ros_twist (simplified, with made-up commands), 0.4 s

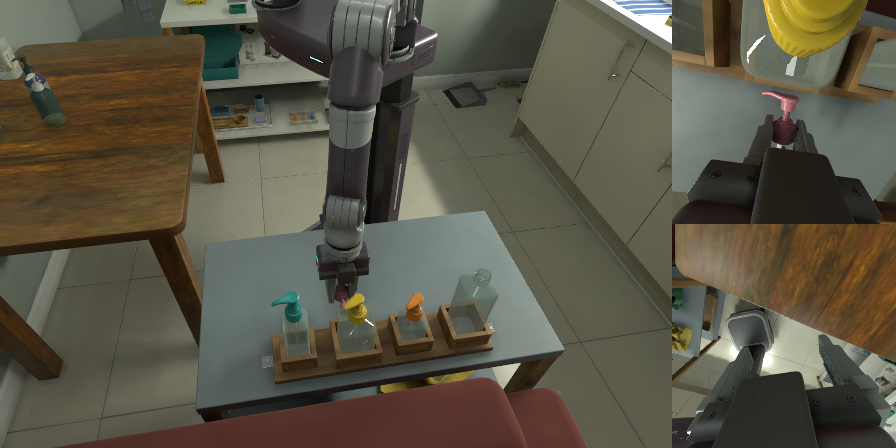R 345 -406 369, 0 0 -100, 0 -100 0, 94. L 408 425 57, 8 5 -100, 83 -55 3, 31. Camera 765 790 789, -48 -51 -72, -73 68 0

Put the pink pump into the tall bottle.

right_twist: {linear: {x: 0.000, y: 0.000, z: 0.000}, angular: {x: 0.00, y: 0.00, z: 0.00}}
right_gripper: {position: 0.094}
left_twist: {linear: {x: -0.075, y: 0.072, z: 0.224}, angular: {x: 0.07, y: -0.10, z: 0.24}}
left_gripper: {position: 0.000}
